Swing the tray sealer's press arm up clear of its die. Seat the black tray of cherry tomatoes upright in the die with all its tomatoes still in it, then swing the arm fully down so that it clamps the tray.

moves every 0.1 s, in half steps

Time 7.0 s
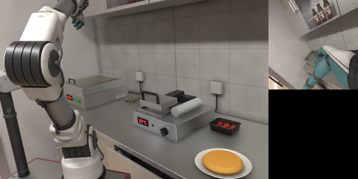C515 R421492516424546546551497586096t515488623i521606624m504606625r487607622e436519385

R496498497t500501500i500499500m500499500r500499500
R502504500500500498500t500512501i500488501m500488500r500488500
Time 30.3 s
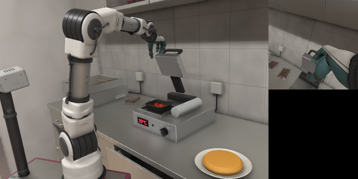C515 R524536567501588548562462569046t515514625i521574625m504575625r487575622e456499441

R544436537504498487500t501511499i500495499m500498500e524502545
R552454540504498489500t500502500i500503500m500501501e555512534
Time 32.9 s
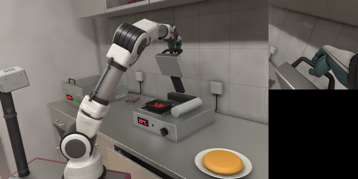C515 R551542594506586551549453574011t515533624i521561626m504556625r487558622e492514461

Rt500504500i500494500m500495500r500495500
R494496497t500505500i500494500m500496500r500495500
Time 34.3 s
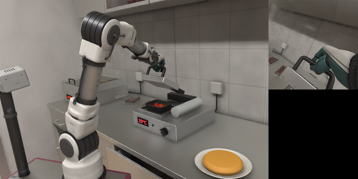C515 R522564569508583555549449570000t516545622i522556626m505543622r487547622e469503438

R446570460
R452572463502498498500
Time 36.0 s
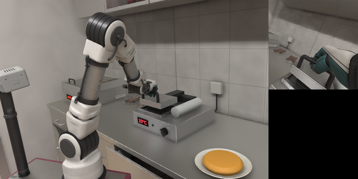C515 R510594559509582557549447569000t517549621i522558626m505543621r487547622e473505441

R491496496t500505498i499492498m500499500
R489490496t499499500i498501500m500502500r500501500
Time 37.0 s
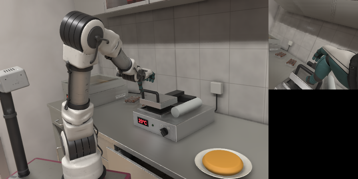C515 R504576549509582556548447570061t515509624i521585625m504585625r487582622e459504422

R444436482t500504500i500496501m500495501
R448444484i500498500
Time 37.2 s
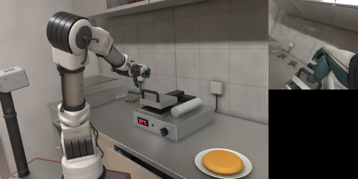C515 R498569547509582556548447570056t515512624i521582626m504582625r488582621e452504417

R459460489
R473472493
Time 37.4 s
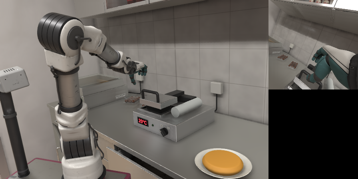C515 R495566546509582556548447570055t515512624i521582625m504582625r488582621e446504415

R484484497
R492492499
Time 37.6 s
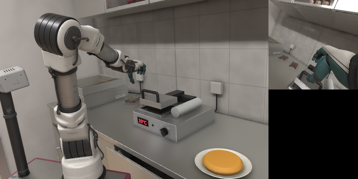C515 R494565546509582556548447570055t515512624i521582625m504582625r488582621e445504414

hold
hold
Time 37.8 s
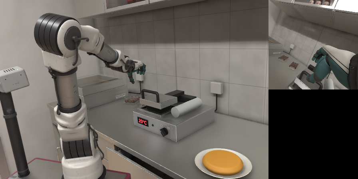C515 R494565546509582556548447570055t515512624i521582625m504582625r488582621e445504414

hold
hold
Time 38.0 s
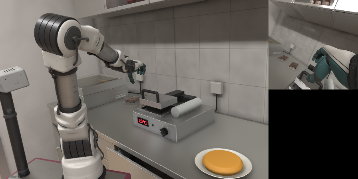C515 R494565546509582556548447570055t515512624i521582625m504582625r488582621e445504414

hold
hold
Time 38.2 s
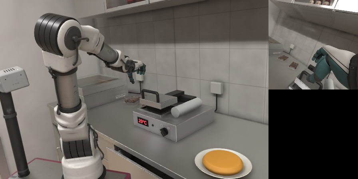C515 R494565546509582556548447570055t515512624i521582625m504582625r488582621e445504414

done
